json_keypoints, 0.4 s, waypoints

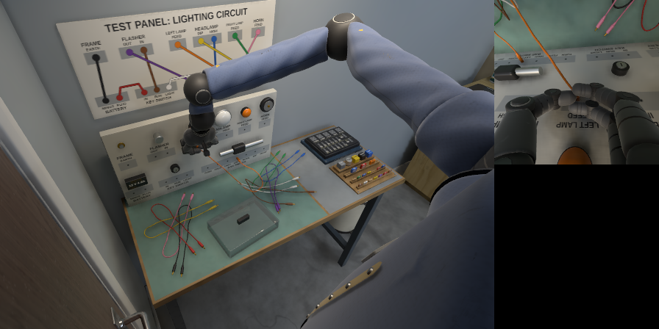R 884 -140 215, 50 -16 -85, 30 95 0, 0, tips 0 -12 160, 15 2 159, -15 -2 155. Base. Camera 110 247 912, 57 -47 -68, -62 -79 3
{"arm": {"points": [823.9, -121.3, 317.3, 881.5, -149.7, 215.4, 887.5, -130.6, 215.4], "thumb": [0.0, -12.3, 159.7], "index": [15.2, 2.3, 159.0], "middle": [-15.2, -1.7, 155.4]}, "base": [0.0, 0.0, 0.000]}

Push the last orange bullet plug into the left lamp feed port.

{"arm": {"points": [824.8, -121.6, 316.4, 882.9, -149.6, 214.7, 888.9, -130.5, 214.9], "thumb": [0.0, 11.8, 141.2], "index": [15.2, -13.6, 148.0], "middle": [-15.2, -8.4, 149.9]}, "base": [0.2, 0.1, 0.000]}
